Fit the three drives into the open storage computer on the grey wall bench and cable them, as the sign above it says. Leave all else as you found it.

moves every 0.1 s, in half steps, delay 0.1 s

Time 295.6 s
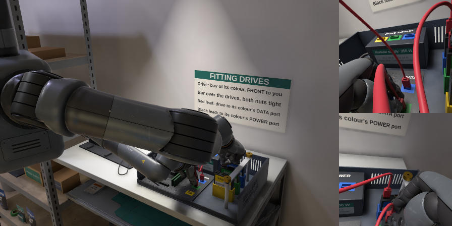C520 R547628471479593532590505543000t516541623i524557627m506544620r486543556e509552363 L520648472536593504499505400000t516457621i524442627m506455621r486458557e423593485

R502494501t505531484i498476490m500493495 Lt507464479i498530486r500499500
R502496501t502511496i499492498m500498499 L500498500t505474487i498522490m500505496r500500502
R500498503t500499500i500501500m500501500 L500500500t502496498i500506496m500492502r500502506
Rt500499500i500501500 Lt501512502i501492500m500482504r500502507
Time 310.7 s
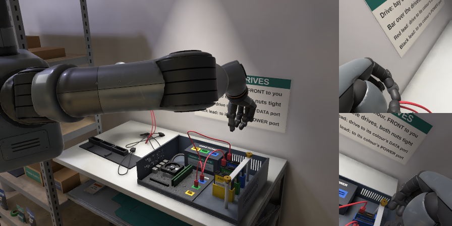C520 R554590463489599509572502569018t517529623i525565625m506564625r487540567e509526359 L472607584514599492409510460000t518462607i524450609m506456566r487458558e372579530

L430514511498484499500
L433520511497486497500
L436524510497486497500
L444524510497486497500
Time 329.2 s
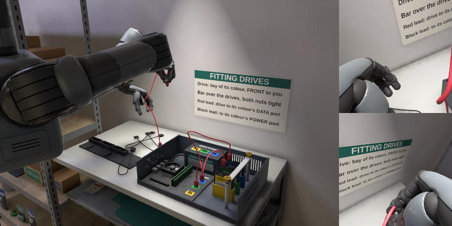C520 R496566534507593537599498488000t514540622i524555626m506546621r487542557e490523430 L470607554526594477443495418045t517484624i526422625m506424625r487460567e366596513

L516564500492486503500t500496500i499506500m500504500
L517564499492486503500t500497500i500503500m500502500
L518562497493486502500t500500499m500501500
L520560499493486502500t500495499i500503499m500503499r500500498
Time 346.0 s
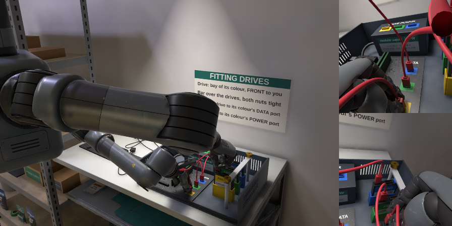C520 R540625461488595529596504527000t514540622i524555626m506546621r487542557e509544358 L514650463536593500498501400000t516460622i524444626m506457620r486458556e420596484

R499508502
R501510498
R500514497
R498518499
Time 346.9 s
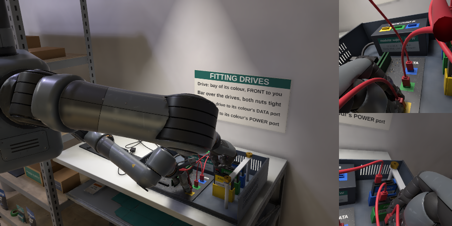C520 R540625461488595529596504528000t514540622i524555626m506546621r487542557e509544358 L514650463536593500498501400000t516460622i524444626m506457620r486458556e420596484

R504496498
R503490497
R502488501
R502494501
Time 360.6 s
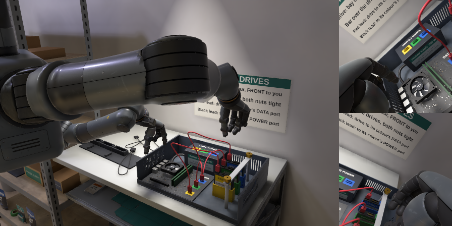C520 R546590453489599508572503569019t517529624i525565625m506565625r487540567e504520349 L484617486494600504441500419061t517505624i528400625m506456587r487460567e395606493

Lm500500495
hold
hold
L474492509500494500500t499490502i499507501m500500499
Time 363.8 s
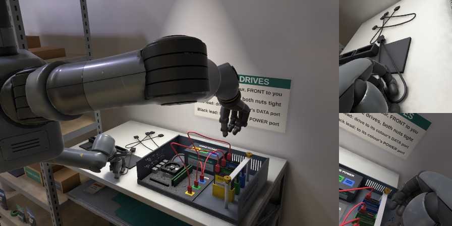C520 R546590453489599508572502569019t517529624i525565625m506565625r487540567e504520349 L444660502503600500498500400004t517468606i525439608m506456575r487460567e352608482

hold
Li500500502
L497510500t501503502i500498502
L497492500499502504500t501504502
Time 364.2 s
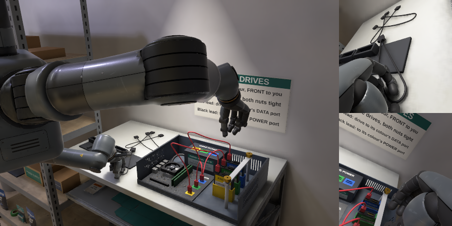C520 R546590453489599508572502569019t517529624i525565625m506565625r487540567e504520349 L444660502503600500498500400004t517468606i525439608m506456575r487460567e352608482

L496472499t501504502i500497502
L500456500500500503500t500502501
L498458499t500499500i500500499
L498476499500500503500
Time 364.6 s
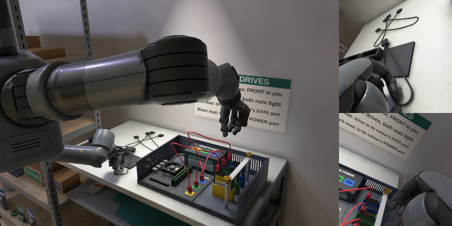C520 R546590453489599508572503569019t517529624i525565625m506565625r487540567e504520349 L444653502501600500498500400009t518471608i525436610m506456575r487460567e352608482

L500492500
hold
hold
L498520499501494498500t500499499i500502500
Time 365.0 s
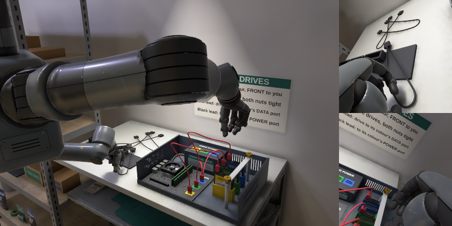C520 R546590453489599508572503569019t517529624i525565625m506565625r487540567e504520349 L444651502500600499498499400007t518470608i525437609m506456575r487460567e353609482

L498536499501490498500t500496498i500504498m500500499r500500499
L498538499502492501500t500499500i500501501m500500499e507504498
L500530500500494500500t500495498i499504498
L502526501t499501501i500499501m500500501
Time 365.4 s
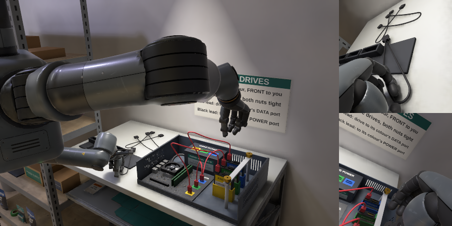C520 R546590453489599508572503569019t517529624i525565625m506565625r487540567e504520349 L444658502500600501503501400004t518468607i525440608m506456574r487460566e354609481

L500522500m500500501
Lt500503502i500497502r500500501
hold
Lt500504503i500497503
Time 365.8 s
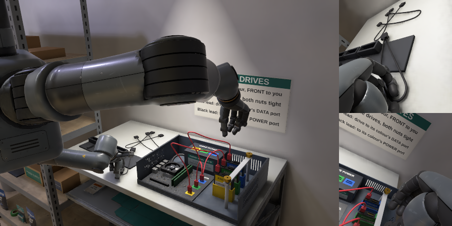C520 R546590453489599508572502569019t517529624i525565625m506565625r487540567e504520349 L444660502501600501504500400001t517466606i525441607m506456575r487460567e355609480

L497514500t500505503i500496503
Rt500497500i500503500m500503500 Lt500501503i500499503
L497514500500500503500t500498502i500502502
Rm500503500 Lt500497502i500503502
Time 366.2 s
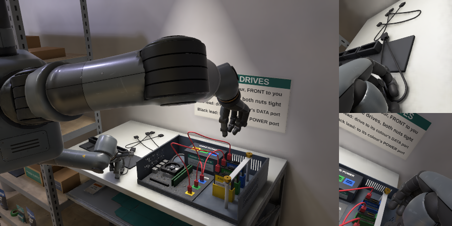C520 R546590453489599508572502569022t517527624i525566625m506566625r487540567e504520349 L444660502501600501504501400000t517466606i525441607m506456575r487460567e354609480

Li500503501
Lt500498501i500504501
Lt500498501i500503501
Li500503501
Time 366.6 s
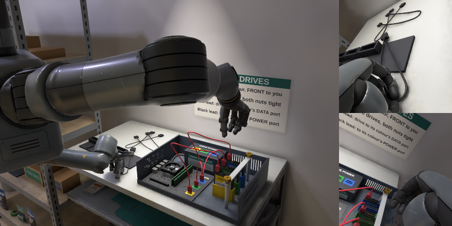C520 R546590453489599508572502569025t517526624i525568625m506568625r487540567e504520349 L444660502501600501504501400000t517463606i525446608m506456575r487460567e355609481

Li500503501
Lt500498501i500503501
Li500503501
Li500503501
Lt500497501i500503500
Lt500501501i500500501
Lt501498500i500502499m500500498r500500498
R498498506 Lm500500497r500500497
R477488520502500501500e500490506
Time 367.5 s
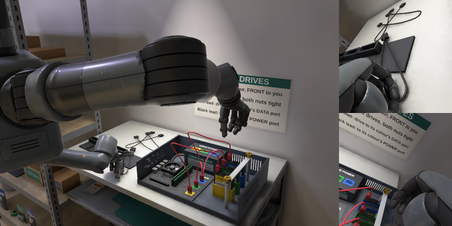C520 R546590453489599508572502569025t517526624i525568625m506568625r487540567e504520349 L444660502501600501504501400000t517463606i524449608m506456574r487460566e355609481

R453476539e502486513 L497514500m500500497r500500497
R436472556502500501500e507490525 L497504500m500500497r500500497
R433474569503500503500e512494535 L497492500
R439480580503500503500 L497476503500502500500m500500497r500500497
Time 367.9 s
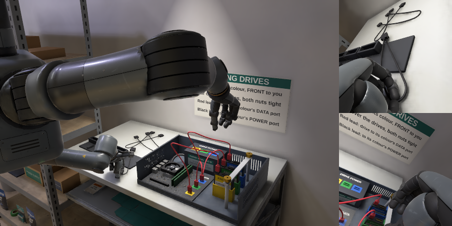C520 R537586460488599510572502569025t517526624i525568625m506568625r487540567e505518352 L444660502501600501504501400000t517462606i524449608m506456571r487460563e355609481

R444488586503500503500 L499460507500502497500t501497499i500503498m500500497
R448496590503500503500 L500448513501504496500m500500497r500499497
R454498593504500501500e516506582 L498436517501504496500m500500497
R456500594504500501500e511506586 L498424524501506493500m500499498e490492521
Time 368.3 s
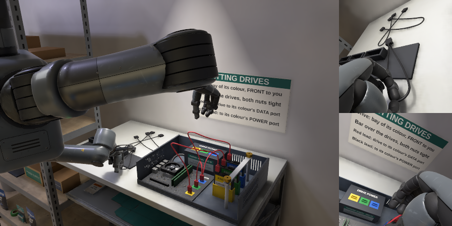C520 R525583478486598512572502569025t517526624i525568625m506568625r487540567e509519366 L444652503502600501503501400000t517462607i524449608m506456567r487459560e353609481

R456500594504500501500e505508586 L499416531501506493500r500499499e491490526
R454500593503502503500e501510588 L499410538502508491500e492490528
R454500593503502503500e495512588 L499408547501508490500e495490527
R451510590504500501500e489518586 L497410556501508490500e498490530
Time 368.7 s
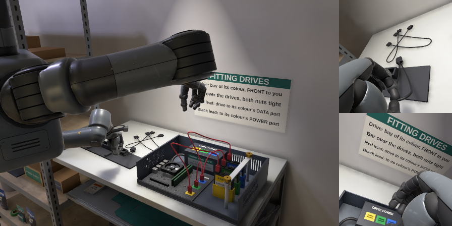C520 R516583499484598514573502569025t517526624i525568625m506568625r487540567e511521385 L444634510508600501498501400000t517462607i524449608m506455565r487458558e351607486

R450522586506500502500e485522582 L499414560502508491500e502490531
R447540576506500502500e483532575 L499418565502508491500e507492532
R448556566506500502500e481540568 L504420569501508490500e512492535
R447568558 L511424570502508491500
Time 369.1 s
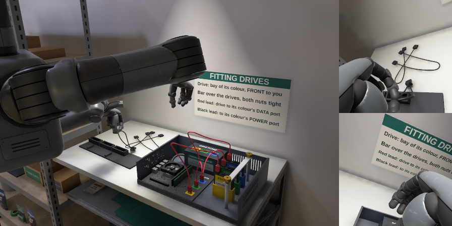C520 R505588518483597517573501568025t517526624i525568625m506568625r487540567e508525403 L444615523515599501492502400000t517462607i524449608m506455565r487458558e352605493

R449572553504502501500 L521428568502508491500
R449578546506502502500 L532434564502506491500
R453582542 L541438559502506491500
R459586536503500503500e469556539 L549442550502506491500
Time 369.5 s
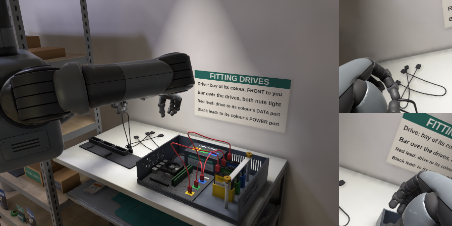C520 R494603530481596519573501568025t517526624i525568625m506568625r487540567e503536416 L448600538522598501486504401000t517462607i524449608m506455565r487458558e360603501

R461590530503500503500e466556537 L556448543501506490500
R461590527504500501500e463560534 L555458534502506491500
R462588525504500501500e460562531 L552466526502506491500
R470572519e463552524 L544474519501504493500
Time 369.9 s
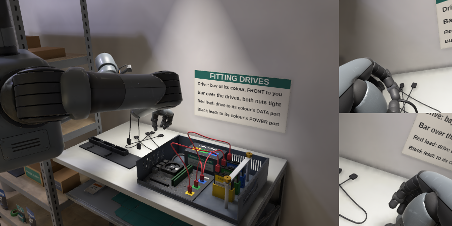C520 R485622537479596521573501568026t517526624i525568625m506568625r487540567e495549424 L460589547527596500482505402000t517462607i524449608m506455565r487458558e372600509

R478552513e470538516 L536480513501504496500
R489526506 L525486508
R496510502 L516492503503502497500
hold
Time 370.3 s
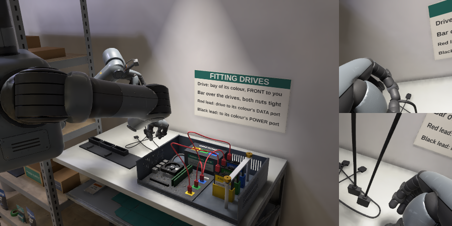C520 R480634540479595522573500568026t517526624i525568625m506568625r487540567e489557428 L468584551530595500479506402000t517462607i524449608m506455565r487458558e379598513

hold
hold
hold
L500498500
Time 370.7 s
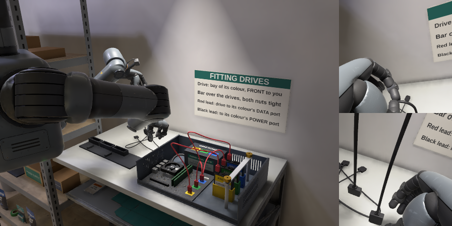C520 R480634540479595522573500568026t517526624i525568625m506568625r487540567e488557429 L469584551531595500479508403000t517462607i524449608m506455565r487458558e380598513

hold
hold
hold
hold
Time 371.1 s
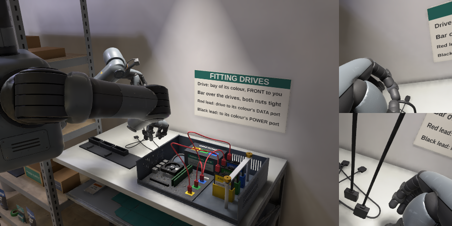C520 R480634540479595522573500568026t517526624i525568625m506568625r487540567e488557429 L469584551531595501479508403000t517462607i524449608m506455565r487458558e380597513

hold
hold
hold
hold
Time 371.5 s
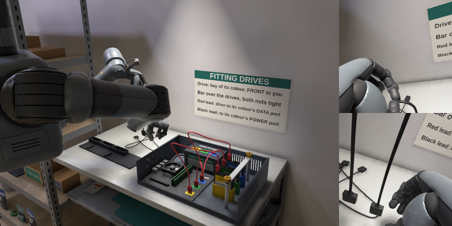C520 R480634540479595522573500568026t517526624i525568625m506568625r487540567e488557429 L469584551531595501479508403000t517462607i524449608m506455565r487458558e380597513

hold
hold
hold
hold
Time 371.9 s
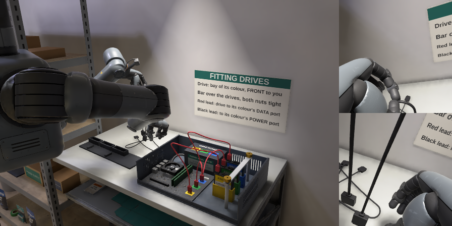C520 R480634540479595522573500568026t517526624i525568625m506568625r487540567e488557429 L469584551531595501479508403000t517462607i524449608m506455565r487458558e380597513

hold
hold
hold
hold
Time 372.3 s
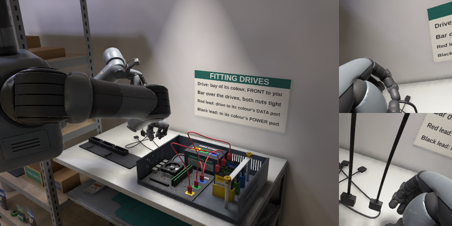C520 R480634540479595522573500568026t517526624i525568625m506568625r487540567e488557429 L469584551531595501479508403000t517462607i524449608m506455565r487458558e380597513

hold
hold
hold
hold
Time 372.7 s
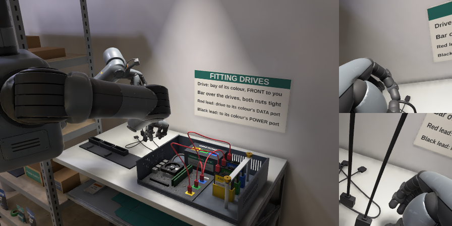C520 R480634540479595522573500568026t517526624i525568625m506568625r487540567e488557429 L469584551531595501479508403000t517462607i524449608m506455565r487458558e380597513

hold
hold
hold
hold
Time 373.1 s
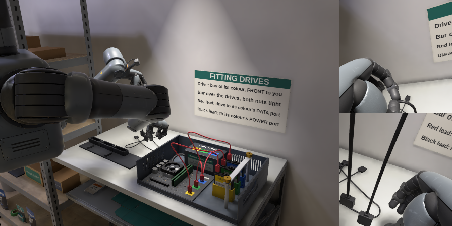C520 R480634540479595522573500568026t517526624i525568625m506568625r487540567e488557429 L469584551531595501479508403000t517462607i524449608m506455565r487458558e380597513

hold
hold
hold
hold
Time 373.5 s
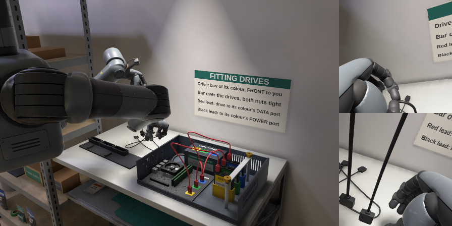C520 R480634540479595522573500568026t517526624i525568625m506568625r487540567e488557429 L469584551531595501479508403000t517462607i524449608m506455565r487458558e380597513

hold
hold
hold
hold
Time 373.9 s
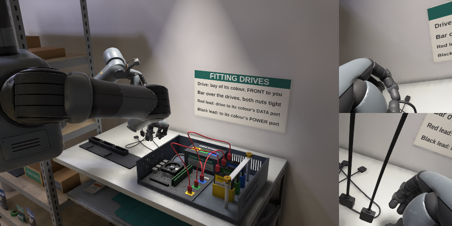C520 R480634540479595522573500568026t517526624i525568625m506568625r487540567e488557429 L469584551531595501479508403000t517462607i524449608m506455565r487458558e380597513

R480502511499492504500
R460504521496484507500
R457504529498488506500
R465502528
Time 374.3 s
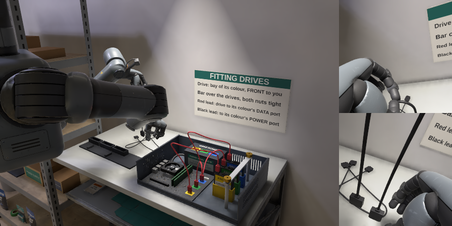C520 R476634542475595520569503572026t517526624i525568625m506568625r487540567e486557431 L469584551531595501479508403000t517462607i524449608m506455565r487458558e380598513

R480500517500498500500
hold
R501498498
hold
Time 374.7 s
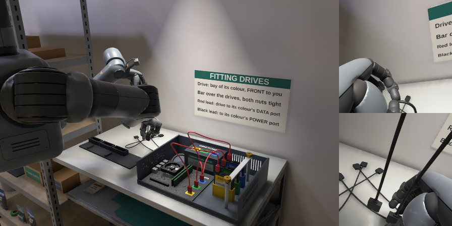C520 R471635547474595519567504574026t517526624i525568625m506568625r487540567e482558434 L469584551532595501479508403000t517462607i524449608m506455565r487458558e380597513

hold
hold
R500498500500504500500t500506500i500495500m500495500
R503498500501508498500
